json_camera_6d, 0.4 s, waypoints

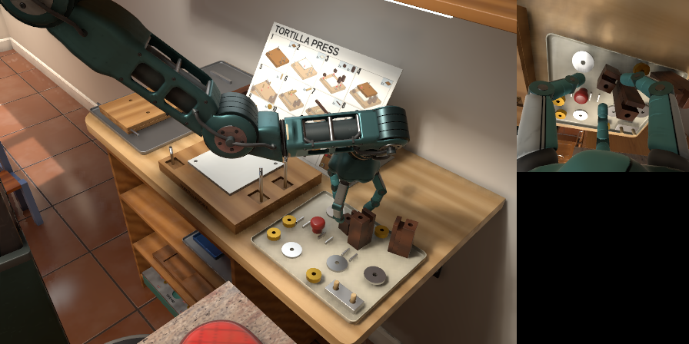R 190 70 980, 1 79 61, 46 54 -71, 61, tips 0 -39 153, 34 19 153, -33 19 153. Base. Camera 723, -1 -79 -61
{"arm": {"position": [0.190, 0.070, 0.980], "rotation": [0.889, -0.291, 0.354, 0.458, 0.541, -0.705], "gripper": 0.061, "thumb": [0.000, -0.039, 0.153], "index": [0.034, 0.019, 0.153], "middle": [-0.033, 0.019, 0.153]}, "base": [0.000, 0.000, 0.000]}

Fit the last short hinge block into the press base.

{"arm": {"position": [0.191, 0.072, 0.979], "rotation": [0.888, -0.290, 0.356, 0.459, 0.538, -0.707], "gripper": 0.061, "thumb": [0.000, -0.039, 0.153], "index": [0.034, 0.019, 0.153], "middle": [-0.034, 0.020, 0.153]}, "base": [0.000, 0.000, 0.000]}
